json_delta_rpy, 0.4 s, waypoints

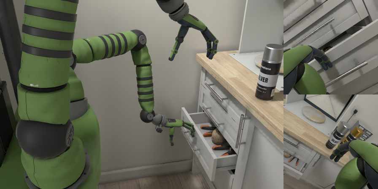R 516 70 631, 0 0 -100, 100 0 0, 118, tips 15 -28 141, 23 110 144, 6 110 144. L 611 351 55, 39 0 -92, -92 0 -39, 103, tips 16 18 143, 23 -100 144, 6 -100 144. Camera 184 -782 958, 16 87 -47, 98 -19 -1

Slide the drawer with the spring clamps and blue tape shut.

{"right": {"position": {"x": 0.1, "y": -0.2, "z": -0.2}}, "left": {"position": {"x": 82.7, "y": -0.1, "z": -4.1}, "rotation": {"roll": 0.3, "pitch": -4.7, "yaw": 0.0}, "grip": 0.89, "thumb": {"thumb_x": -0.1, "thumb_y": 0.1, "thumb_z": 0.0}, "index": {"index_x": 0.0, "index_y": -0.2, "index_z": 0.0}, "middle": {"middle_x": 0.1, "middle_y": -5.6, "middle_z": -0.7}}}
